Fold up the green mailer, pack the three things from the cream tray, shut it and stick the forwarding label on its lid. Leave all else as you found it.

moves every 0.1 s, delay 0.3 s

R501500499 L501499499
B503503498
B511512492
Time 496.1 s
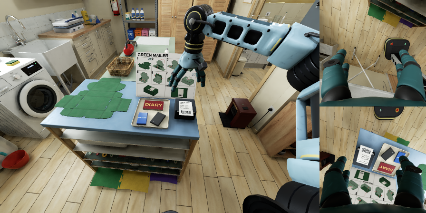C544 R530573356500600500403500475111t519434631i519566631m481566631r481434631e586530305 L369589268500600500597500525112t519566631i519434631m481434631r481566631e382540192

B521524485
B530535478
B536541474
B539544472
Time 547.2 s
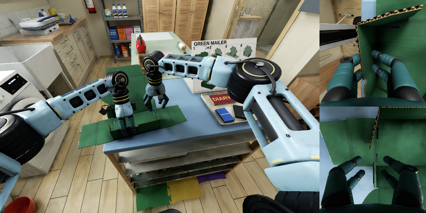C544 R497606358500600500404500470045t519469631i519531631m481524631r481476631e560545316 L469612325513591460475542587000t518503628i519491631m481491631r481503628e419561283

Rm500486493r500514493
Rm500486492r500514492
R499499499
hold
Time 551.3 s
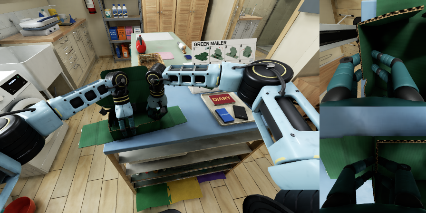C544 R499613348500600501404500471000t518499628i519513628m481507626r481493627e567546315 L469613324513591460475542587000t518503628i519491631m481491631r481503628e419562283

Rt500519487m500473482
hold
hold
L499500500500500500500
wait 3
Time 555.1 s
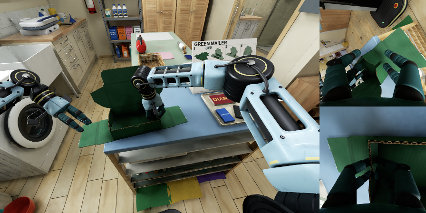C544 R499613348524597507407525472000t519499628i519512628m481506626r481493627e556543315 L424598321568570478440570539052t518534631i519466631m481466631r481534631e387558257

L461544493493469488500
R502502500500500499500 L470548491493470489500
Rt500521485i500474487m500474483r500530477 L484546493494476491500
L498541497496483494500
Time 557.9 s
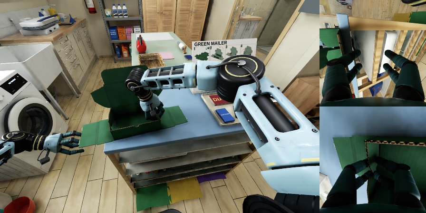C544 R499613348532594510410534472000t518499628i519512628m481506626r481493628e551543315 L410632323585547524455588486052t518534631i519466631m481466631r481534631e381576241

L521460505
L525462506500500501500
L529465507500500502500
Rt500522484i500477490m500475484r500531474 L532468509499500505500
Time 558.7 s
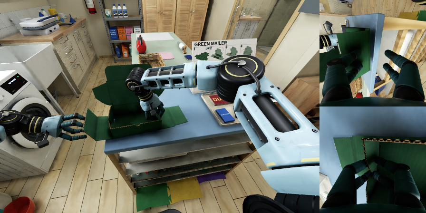C544 R499612348532594509410533472000t519498628i519511628m481506626r481493628e551543315 L423608327583549525453587486049t518534631i519468631m481467631r481534631e378567238

L540492511498500510500
L527496508i500501500
Rt500523483i500478490
L504500500
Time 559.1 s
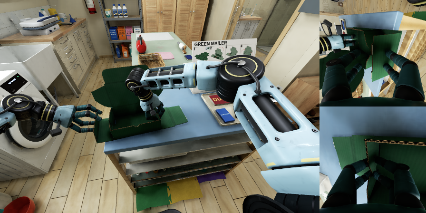C544 R499613348532594509410534472000t519498628i519511628m481506626r481493627e551543315 L436601330577560522442580483054t518535631i519465631m481466631r481534631e380563243

Lt501499500
hold
Lt501499500
Rm500476485r500532473 Lt500501500i500497500m500498500r500503500
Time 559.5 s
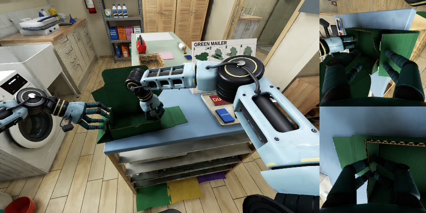C544 R499613348532594510410534473000t519498628i519511628m481506626r481493627e550543315 L442601332573565522438576482053t518535631i519466631m481466631r481534631e381561247

L492499498500500497500t500515500i500486500m500486500r500514500
L479499495501501493500t500523499i500481500m500481500r500519500
L468499492502501489500t500523498m500484500
L464499491503501487500
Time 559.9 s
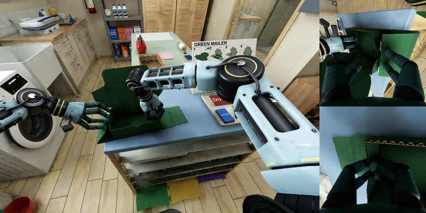C544 R499613348532594510410534473000t519498628i519511628m481506626r481493627e551543315 L442601332573564522438577482053t519534631i519466631m481466631r481534631e381561247

L464498491504501487500t499500500r500506499
L464498491504501487500t499495501r500503499
L473507493504502485500r500501500
L484519495504501483500t500497501r500499500
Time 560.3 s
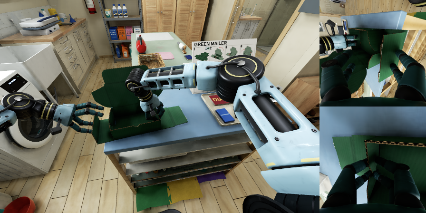C544 R499613348532594510410534473000t519498628i519511628m481506626r481493627e551543315 L432600330581554523448584485095t519559630i519448631m481448631r481552631e379564241

L494530498505501481500
L497533499505500481500
L504529501505499483500
Rt500524482i500479491r500532472 L512520503504499486500
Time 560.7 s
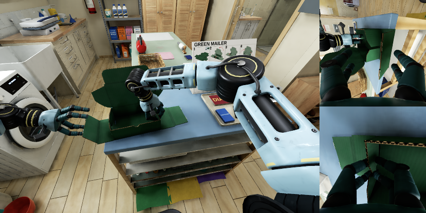C544 R499613348532594510410534473000t519498628i519511628m481506626r481493627e551543315 L423602328589539523462592489091t518554631i519447631m481447631r481554631e379568240

L520510504503499490500
L524503505502500494500
L524500506
L523499506
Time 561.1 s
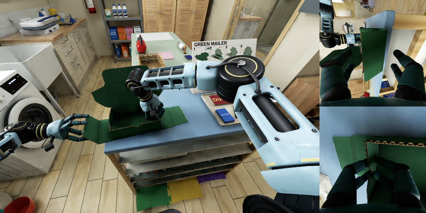C544 R499613348532594510410534473000t519498628i519511628m481506626r481493627e551543315 L424612328595518525482598495090t518553631i519447631m481447631r481553631e382577242

L518499504
hold
hold
hold
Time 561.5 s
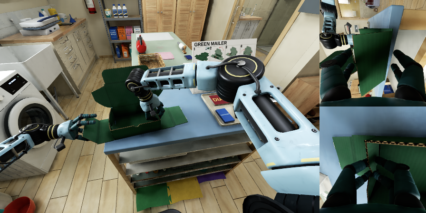C544 R499613348532594510410534473000t519498628i519512628m481506626r481493627e551543315 L431612330596513525488599497090t518553631i519447631m481447631r481553631e384580244

L501493499500499498500
L503485500501499497500
L505479500500499501500
L508477501498500507500
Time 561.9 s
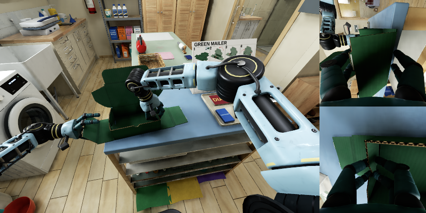C544 R499613348532594510410534473000t519498628i519512628m481506626r481493627e551543315 L434612331596513525488599496090t518553631i519447631m481447631r481553631e384580244

L512478503497500512500
L517479504496500514500t500499500
L520482505497500514500
Ri500480492m500477486r500533471 L522486505496500513500t500498500
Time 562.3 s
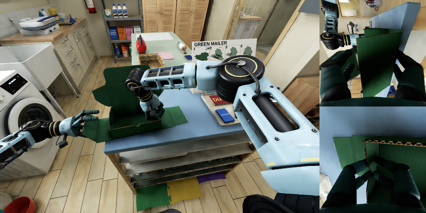C544 R499613348532594510410534473000t519498628i519512628m481506626r481493627e551543315 L435606331595516526485599495091t518554631i519447631m481447631r481554631e382576243

L524490506496500513500r500498501
L525493506496500514500
L525496507496500515500
L524498506496500514500e505483516
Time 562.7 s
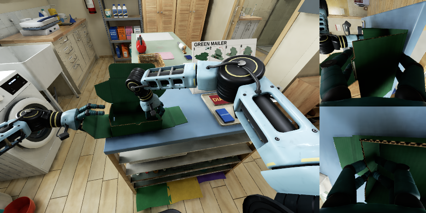C544 R499613348532594509410533472000t519498628i519511628m481506626r481493628e551543315 L441601333591533525469595491091t518554631i519447631m481447631r481554631e381570245

Ri500482493r500533469 L518500504497500510500
L513500503499500505500t501497501r500497501
Lr500495501
Lt500494501r500494501
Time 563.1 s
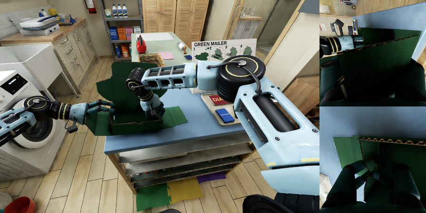C544 R499613348532594509410533472000t519497629i519510627m481506626r481492628e551543315 L448600335585547523455588487091t518554631i519447631m481447631r481555631e382566248

hold
Rt499523483i500485496m500479489r500531473 Lt500493501r500493501
Rt499519487i500491498m500486494r500525481 L507501500t500493502
Rt499517490i500495500m500491497r500520487 L508501500r500493502
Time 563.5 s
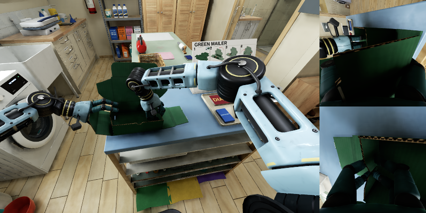C544 R500612348532594509410533472000t519497629i519510627m481506626r481492628e551543315 L449600336582552523450585486093t519556630i519447631m481447631r481556630e383564250

Rt500514492i500498501m500494499r500516490 L509502500t500493502r500493502
Rt500512493i500500501m500497499r500513492
Rt500511494i500501501m500498500r500511493 L508502501
Rt500510495m500500501r500510495 Lr500494501
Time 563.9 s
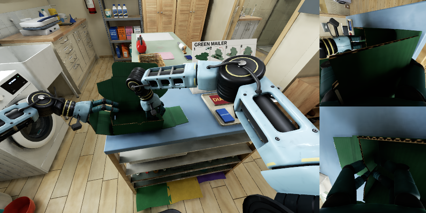C544 R500612349532594509410533472000t519496629i519510627m481506627r481492628e551543315 L450600336582552523450585486091t519554631i519447631m481447631r481554631e383564250

Rt500509496i500500501m500502502r500509495 L507502501
R500503499501501500500t500508497r500509496
Rr500508496
Rt499507497
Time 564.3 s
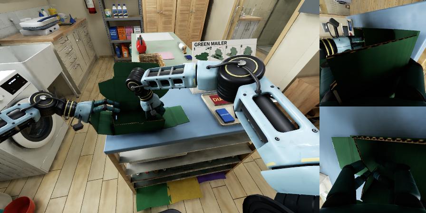C544 R499613348533594509410534472000t519496629i519513628m481506627r481490628e551543315 L451600336582552523450585486089t519552631i519447631m481447631r481552631e383564251

Ri500499501r500507497 L505500500t500496501r500496501
hold
Rr500506497 Lt499497500
Ri500499500
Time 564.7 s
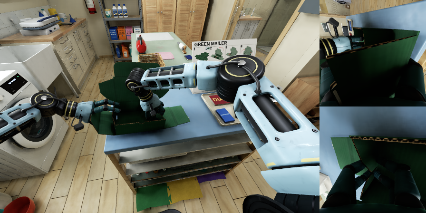C544 R499613348533594510410534473001t519496629i519514629m481508628r481491628e551543315 L451601336582552523450585486089t519552631i519447631m481447631r481552631e383564251

Rt500510495i500495499m500496499r500511495 Lr500497500
Rt501518489i500483493m500484492r500522487 L499500499501501497500
Rt501524482i500471483m500473482r500532476 L494500497501501495500t500498501
Rt501524482i500471483m500473482r500532476 L489500496502501494500
R500502499 L487500496502501493500
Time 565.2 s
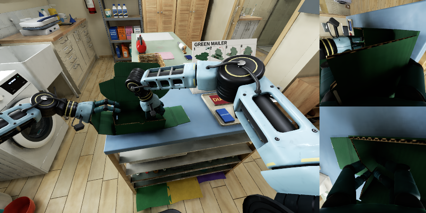C544 R499613348533594510410534473001t518497629i519514630m481508628r481490628e551543315 L451601336582552523450585486089t518552631i519447631m481447631r481552631e383564251

Rt500523483 L486501496502501492500t501499500r500498500
Ri500472484 L488502496502500491500
L488502496503500490500r500499501
L489502497503500489500
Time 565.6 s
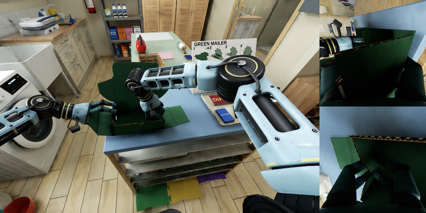C544 R499613348532594510410533473000t518498628i519513629m481507627r481492628e551543315 L448601335586546522455589488089t518552632i519447631m481447631r481551631e382566248

L490502497503500489500t500500499
L491502497503500489500r500499500
L494502497503500492500
Lr500500499
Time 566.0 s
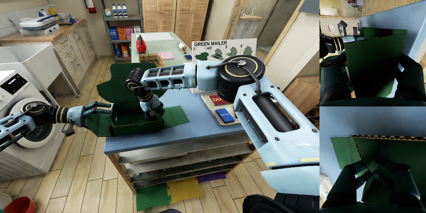C544 R499613348532594510410533473000t518498628i519513629m481507627r481492628e551543315 L444601334591535523466594491089t519552631i519447631m481447631r481552632e382570246

Lt500500501
hold
hold
L498497499
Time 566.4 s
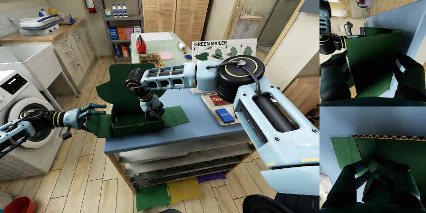C544 R499613348532594510410534473000t518499628i519513629m481507627r481493627e551543315 L441602333594525524476597494089t519553630i519447631m481447631r481553631e382573245

L494496498500499499500
L491495497r500498501
L491495497
L491495497
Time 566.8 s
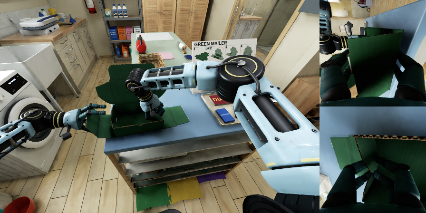C544 R499613348532594510410534473000t518499628i519513629m481507627r481493627e551543315 L441602333594525524476597494091t519554631i519447631m481447631r481554631e382573245

L491495498500500499500t499498500
Rt501522484i500473485m500474482 L494496498r500498500
hold
L503499500500500501500r500498500
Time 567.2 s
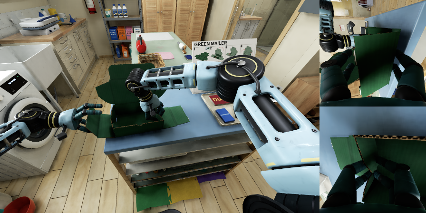C544 R499613348532594510410534473000t518499628i519513629m481507627r481493627e551543315 L437600332594524525477597494090t519554631i519447631m481447631r481553631e381572243

L507500501500500502500
L509500502500500503500
L510499502499500503500
L511497502499500503500t501500500
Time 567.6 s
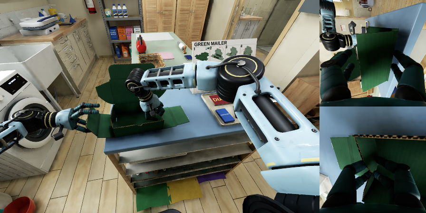C544 R499613348532594510410534473000t518499628i519513629m481507627r481493627e551543315 L436600332594523525478597494090t518553631i519447631m481447631r481553631e381572243

L512495502499500504500
L513493502499500504500
L513493502499500505500
L513494503499499505500
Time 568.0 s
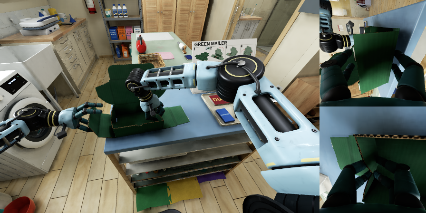C544 R499613348532594510410534473000t518499628i519513629m481507627r481493627e551543315 L439600333593527525474596493090t518553631i519447631m481447631r481553631e381571244

Ri499473486r500531476 L513496503499500505500t500498500
L510497502499500503500
Lr500497501
Lt500497501
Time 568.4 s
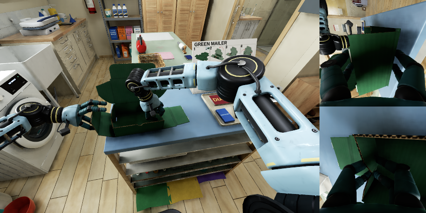C544 R499613348532594510410534473000t518498628i519513629m481507627r481492628e551543315 L443598334591533525468594491091t519554631i519447631m481447631r481554631e381569245

L502500499500500500500r500496501
hold
L502499499
L503499500t499503501i500494500m500494500r500503501
